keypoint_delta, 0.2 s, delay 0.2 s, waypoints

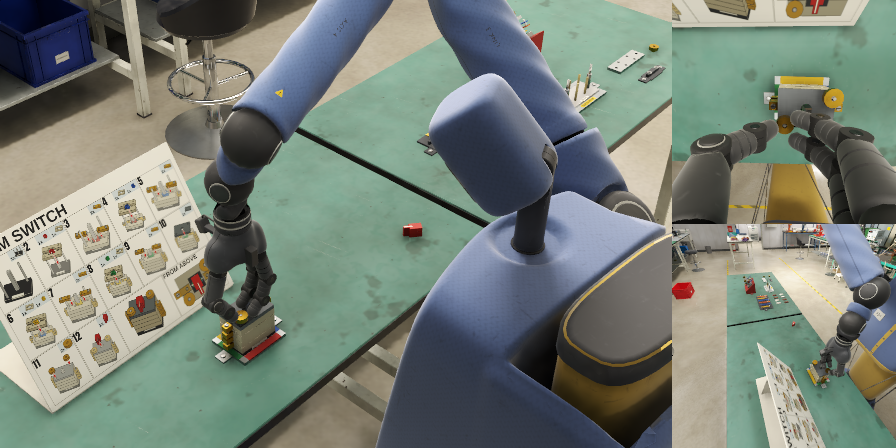R -165 1124 1205, 0 100 0, 70 1 71, 13, tips 0 -18 176, 15 17 178, -15 17 178. Base. Camera 1236, 0 62 79, 100 0 0

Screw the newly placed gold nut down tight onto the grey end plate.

R500500499524500485477500513t500500500i500500500m500500500 B500500500
